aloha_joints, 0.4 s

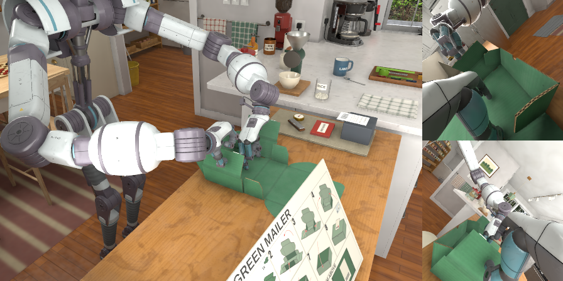R joints 61 41 -50 79 120 -61 -82, 744 -126 135, 18 48 -86, -5 88 48, 36, tips 23 19 141, 23 97 143, 8 54 93. L joints 75 29 -77 73 98 -54 -65, 767 18 21, 18 -3 -98, 6 100 -2, 51, tips 20 -7 153, 20 -104 154, 9 -54 92. Torso joints 552. Base. Camera 1132 -930 725, -42 74 -52, 88 48 -2
[1.312, 0.504, -1.349, 1.274, 1.703, -0.945, -1.135, 0.43, 0.020, -0.007, 0.153, 0.020, -0.104, 0.154, 0.009, -0.054, 0.092, 1.062, 0.717, -0.879, 1.383, 2.092, -1.068, -1.432, 0.30, 0.023, 0.019, 0.141, 0.023, 0.097, 0.143, 0.008, 0.054, 0.093, 0.552, 0.000, 0.000, 0.000]

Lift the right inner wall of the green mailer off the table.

[1.318, 0.493, -1.362, 1.265, 1.686, -0.950, -1.122, 0.30, 0.021, -0.013, 0.153, 0.021, -0.106, 0.154, 0.009, -0.054, 0.091, 1.093, 0.697, -0.904, 1.409, 2.077, -1.029, -1.382, 0.30, 0.023, 0.020, 0.141, 0.023, 0.097, 0.143, 0.008, 0.054, 0.093, 0.551, 0.000, 0.000, 0.000]
